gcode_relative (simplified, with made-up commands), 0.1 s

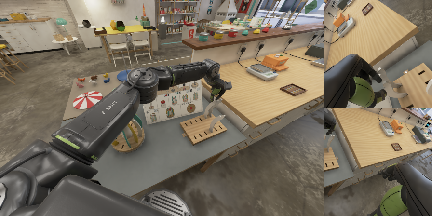R 351 -342 1196, 1 0 -100, 97 -25 1, 96, tips 15 -12 123, 21 106 124, 4 106 125, -13 107 122, -28 104 102. L 630 -127 1004, 3 1 -100, -64 77 -1, 7, tips 15 -31 124, 16 -62 126, 6 -44 74, -10 -40 66, -21 -39 60. Base. Head 17 46. Camera 100 21 1407, 67 21 -72, 30 -96 0

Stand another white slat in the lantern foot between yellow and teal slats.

T2 G91 G1 X0.2 Y0.0 Z-9.1 A0.0 B0.0 C0.0 S6.8
